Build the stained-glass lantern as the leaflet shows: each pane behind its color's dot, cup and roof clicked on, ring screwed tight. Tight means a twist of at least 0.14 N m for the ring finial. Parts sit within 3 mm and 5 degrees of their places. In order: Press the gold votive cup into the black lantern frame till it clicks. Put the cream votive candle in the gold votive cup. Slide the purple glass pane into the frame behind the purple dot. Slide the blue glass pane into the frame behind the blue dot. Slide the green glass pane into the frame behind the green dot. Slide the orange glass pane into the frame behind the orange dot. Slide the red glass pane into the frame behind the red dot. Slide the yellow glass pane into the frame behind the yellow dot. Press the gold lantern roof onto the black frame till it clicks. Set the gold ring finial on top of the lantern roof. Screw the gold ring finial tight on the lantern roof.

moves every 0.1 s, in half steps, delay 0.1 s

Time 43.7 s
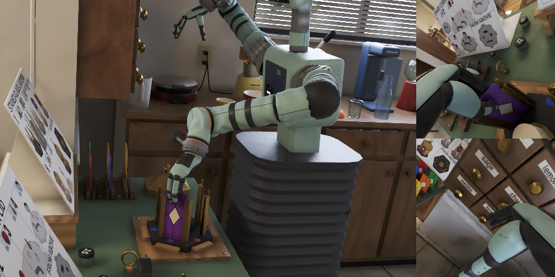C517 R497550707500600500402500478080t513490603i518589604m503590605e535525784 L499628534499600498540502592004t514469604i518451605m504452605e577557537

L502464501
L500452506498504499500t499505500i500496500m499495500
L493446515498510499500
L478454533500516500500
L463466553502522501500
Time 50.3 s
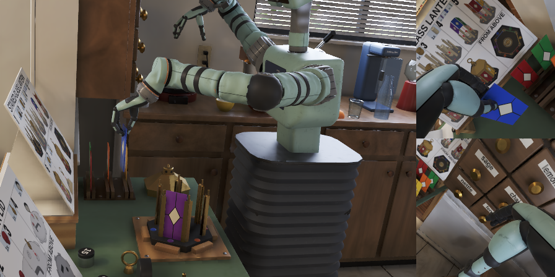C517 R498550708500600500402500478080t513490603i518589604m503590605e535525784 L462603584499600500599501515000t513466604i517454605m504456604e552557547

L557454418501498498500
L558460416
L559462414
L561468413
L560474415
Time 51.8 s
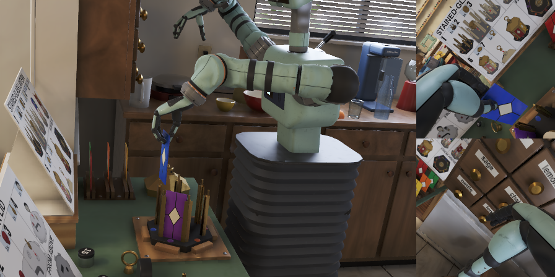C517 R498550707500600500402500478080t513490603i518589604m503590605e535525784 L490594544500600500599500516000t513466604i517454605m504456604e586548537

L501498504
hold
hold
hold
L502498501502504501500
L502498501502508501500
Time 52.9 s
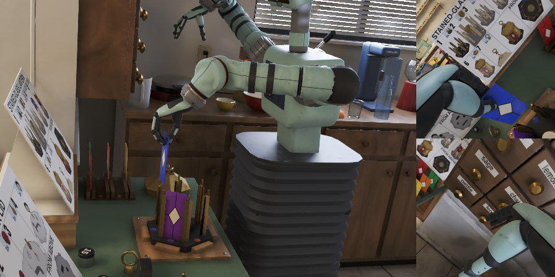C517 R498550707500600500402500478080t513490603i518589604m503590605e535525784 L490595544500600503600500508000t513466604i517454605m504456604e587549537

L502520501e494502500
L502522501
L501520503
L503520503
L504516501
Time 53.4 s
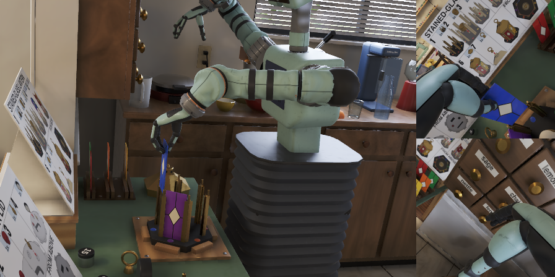C517 R498550707500600500402500478080t513490603i518589604m503590605e535525784 L490601544500600504600500506000t513466604i517454605m504456604e586550537

hold
L501500503
hold
L502496501
L502498501
L502510501
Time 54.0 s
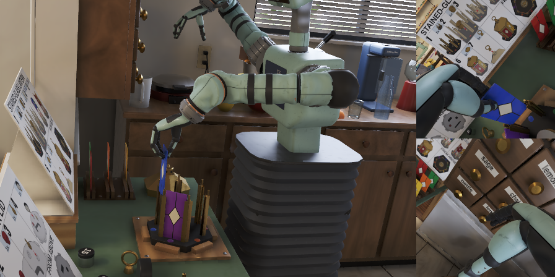C517 R498550707500600500402500478080t513490603i518589604m503590605e535525784 L490603544500600504600500506000t513466604i517454605m504456604e586550537

L502526501
L502540501
L502552501
L501558503
L502558501
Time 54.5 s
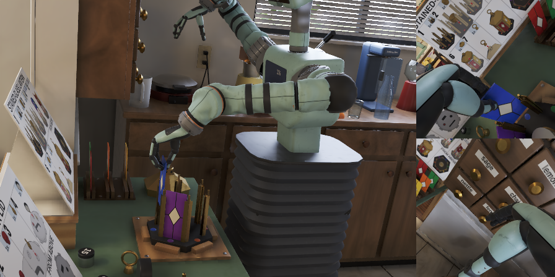C517 R498550707500600500402500478080t513490603i518589604m503590605e535525784 L490612544500600504600500506000t513466604i517454605m504456604e585554536

L504550501
L503540503500502500500
L502530501
L502522501500500500500
hold
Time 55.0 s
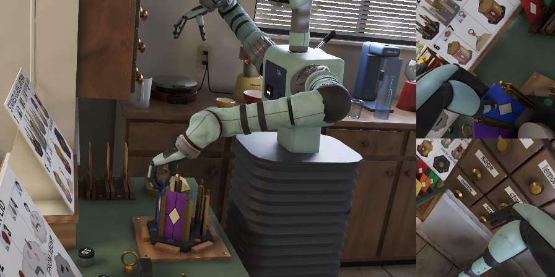C517 R498550707500600500402500478080t513490603i518589604m503590605e535525784 L490626544500600504600500505000t513466604i517454605m504456604e583559536

L502500501
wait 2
Lt499499499i500503499m500501500
Lt501500500i500501500m500501500
Lt500501500i500499500m500499500
Lt500501500i500498500m500498500
Lt499502500i500497500m500497500
L501494503t500503500i500497500m500497500
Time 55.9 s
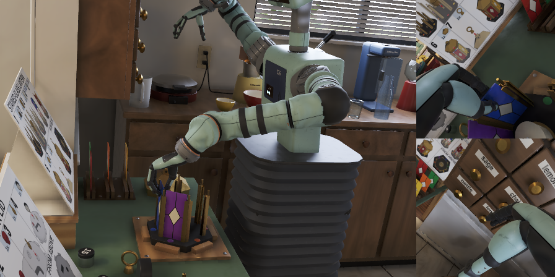C517 R497550707500600500402500478080t513490603i518589604m503590605e535525784 L490628544500600504600500505001t514468605i517452605m504455604e583560536

L501478503t500508500i500493500m500493500
L501460503t500507500i500495500m500493501
L497448509i501496500
L489446521500498500500
L471456543
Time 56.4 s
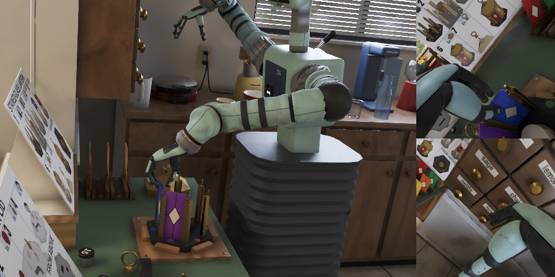C517 R498550707500600500402500478080t513490603i518589604m503590605e535525784 L489619545500600504600500505017t513475605i517446605m504446605e583557536

L453470564500498500500e446504509
L440482579498498499500
L435490586498496499500
L434496588497496501500
L436500590
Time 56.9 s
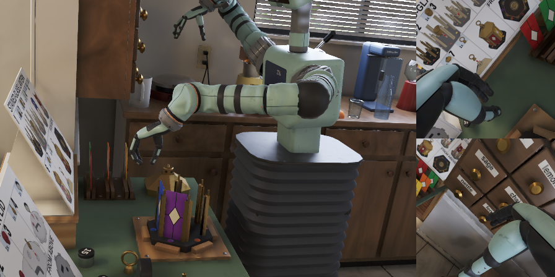C517 R497550707500600500402500478080t513490603i518589604m503590605e535525784 L474614564501600504600499508017t513476605i518445605m504446605e564560541

L438502591497498501500
L436504588497496501500
L434506588
L436510590499498502500
L436512588499496502500
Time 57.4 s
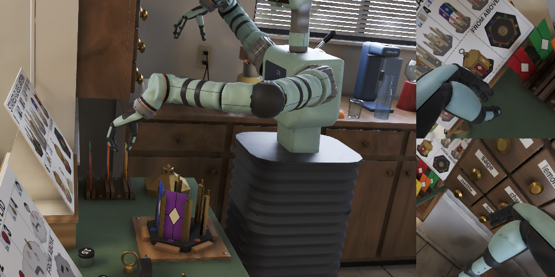C517 R497550708500600500402500478080t513490603i518589604m503590605e535525784 L455616588501600502599499511017t513476605i518445605m504446605e541566555

L436510588497496501500e427510583
L436510588e431510593
L438512584499498504500e438514597
L445514576499496504500
L452512566
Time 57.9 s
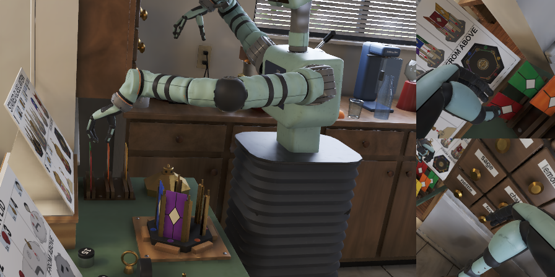C517 R497550708500600500402500478080t513490603i518589604m503590605e535525784 L439619610501600501599499513017t513476605i518445605m504446605e526568575

L465508547
L477504530499498502500
L491500514
hold
L503498497
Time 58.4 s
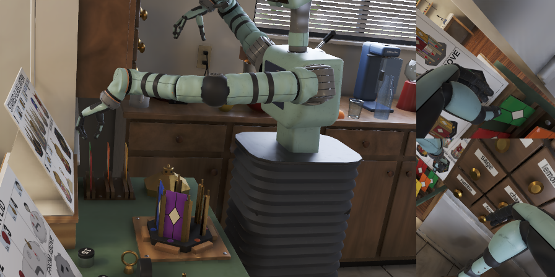C517 R497550708500600500402500478080t513490603i518589604m503590605e535525784 L430622622500600500599500516017t513476605i518445605m504446605e520570592

hold
L503500497
L503510497
L504524495
L504536495
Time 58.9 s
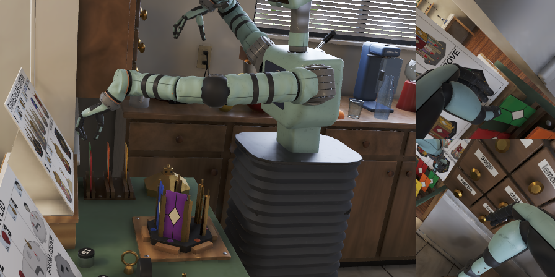C517 R497550708500600500402500478080t513490603i518589604m503590605e535525784 L430624622500600500599500516017t513476605i518445605m504446605e520572592

L503540497
L503532497
L505522497
L504510499
hold
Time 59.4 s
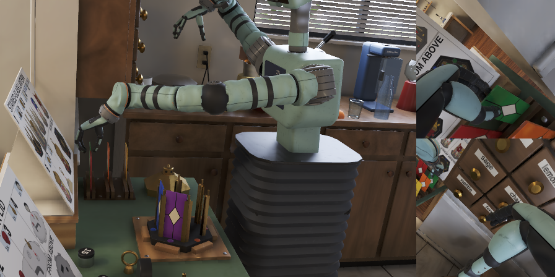C517 R497550708500600500402500478080t513490603i518589604m503590605e535525784 L430633621500600500599500516017t513476605i518445605m504446605e520577594

hold
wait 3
L503496497
L504496495
hold
hold
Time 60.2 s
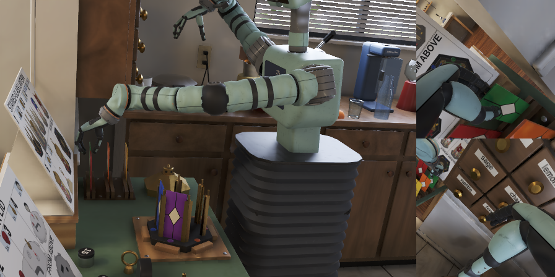C517 R497550708500600500402500478080t513490603i518589604m503590605e535525784 L430633621500600500599500515017t513476605i518445605m504446605e520577593

hold
Lt499496500i501502500m499503500
hold
Li500502500
Lt500495500i500502500m500503500
Lt501495500i500502500m500503500
Lt501495499i500502500m500503500
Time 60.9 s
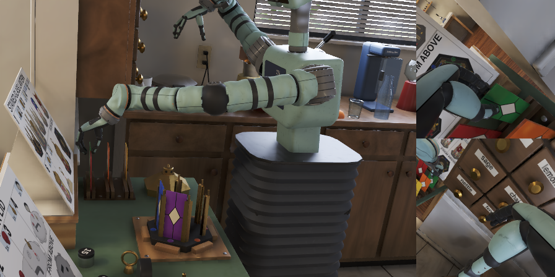C517 R497550708500600500402500478080t513490603i518589604m503590605e535525784 L430633621500600500599500516008t513470605i519448605m503450605e520577593

Lt501494499i500502500m500504499
Li500502500m500504499
Li500502500m500504499
Lt501495499i499503500m501504499
Lt501493498m501505498
Li499504499
L504494499t500493497i500505498
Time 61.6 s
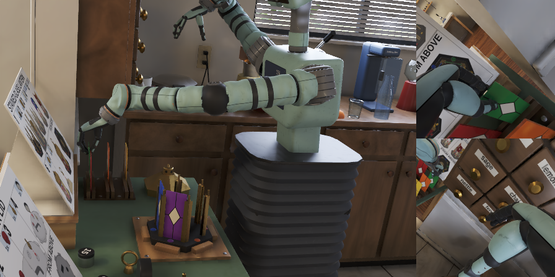C517 R497550708500600500402500478080t513490603i518589604m503590605e535525784 L430633621500600500599500515000t514465604i518452605m504454605e520577593

L504478499t499493497i500505498m500505497
L503460499i500505498
L503440499
L505422497
L505406497500502500500e497450490
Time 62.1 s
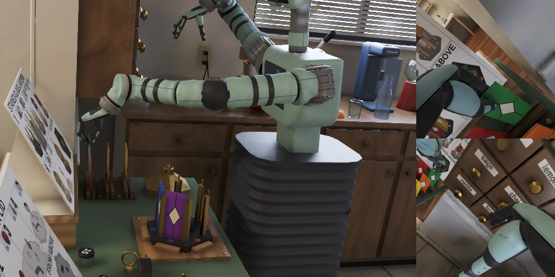C517 R497550708500600500402500478080t513490603i518589604m503590605e535525784 L430621621500600500599500515000t513466604i518454605m504455604e520571591

L508396494500506500500e498444487
L522400480501516498500
L540412463501528498500
L557428443500532500500
L571446429500534500500
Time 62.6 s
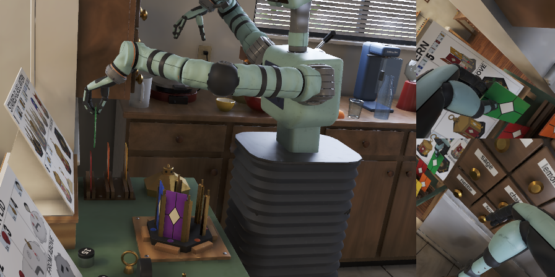C517 R497550708500600500403500478080t513490603i518589604m503590605e535525784 L437597614499600499600501497000t513466604i518454604m504455604e526559575

L576460424503534499500
L579470421501534496500
L579478421501536496500
L579482421501536498500
L581486422501534498500
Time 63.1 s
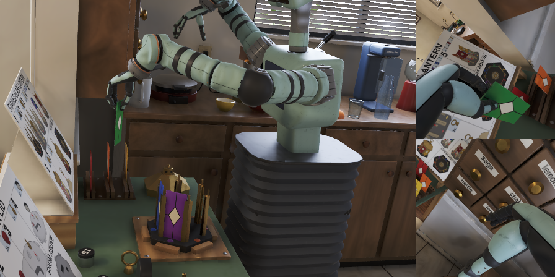C517 R497550708500600500402500478080t513490603i518589604m503590605e535525784 L458590593499600500594501465000t513466604i518454604m504455604e545559552

L582492420501534498500
L580496419501534498500
L580498419501534498500
L579502421501534496500
L579506423501534496500
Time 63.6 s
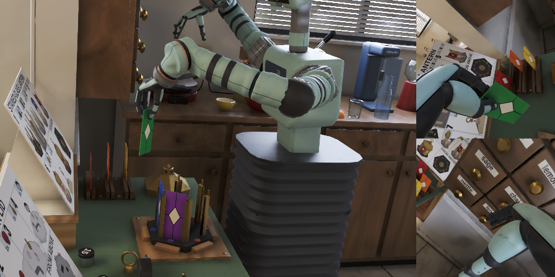C517 R498550707500600500402500478080t513490603i518589604m503590605e535525784 L480589571499600500578501438000t513466604i518454604m504455604e567559540

L572510431501532498500
L560514442499526497500
L541518459499518497500e525498494
L525518477501512498500e516500497
L512510489
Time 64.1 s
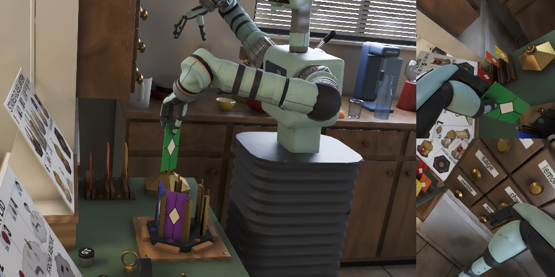C517 R498550707500600500402500478080t513490603i518589604m503590605e535525784 L493593558500600500563501422000t513466604i518454604m504455604e578559537

hold
hold
hold
hold
L503496503500502500500
hold
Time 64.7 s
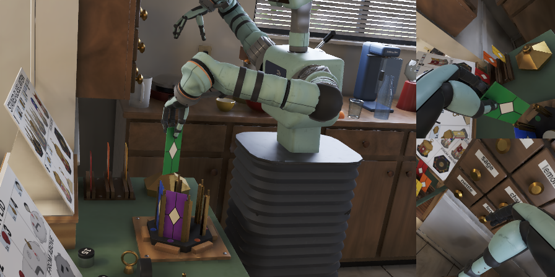C517 R498550707500600500402500478080t513490603i518589604m503590605e535525784 L494594557500600500563500422000t513466604i518454604m504455604e578559537

L501498504
hold
hold
hold
L501500498500502500500
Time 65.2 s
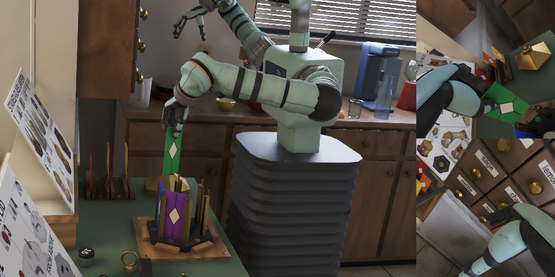C517 R497550707500600500402500478080t513490603i518589604m503590605e535525784 L494594558500600500562500422000t513466604i518454604m504455604e578559537

L501504496503504499500
L501508498503506497500
L498512499503506499500
L500516500
L502518501
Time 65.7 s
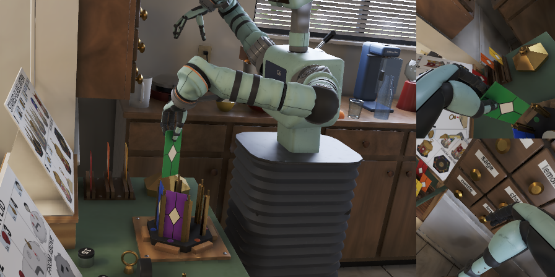C517 R497550707500600500402500478080t513490603i518589604m503590605e535525784 L493597557502600503559501419000t513466604i518454604m504455604e576561537

L504518501
L504516501
L501514503
L501514503
L502508501
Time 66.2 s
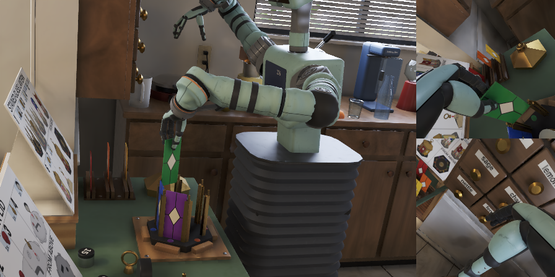C517 R498550707500600500402500478080t513490603i518589604m503590605e535525784 L493602557501600503559501419000t513466604i518454604m504455604e577564537

hold
hold
L501510503
L501526503
L502542501
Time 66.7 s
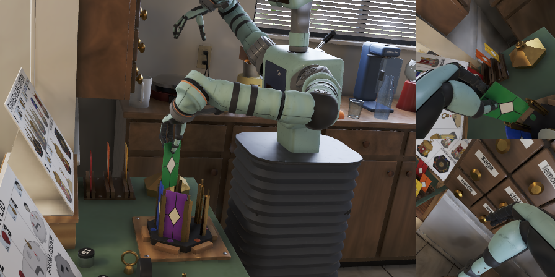C517 R498550707500600500402500478080t513490603i518589604m503590605e535525784 L493605557501600502559501419000t513466604i518454604m504455604e577565537

L502552501
L501556503
L502556501
L504550501500500500500
L503542503
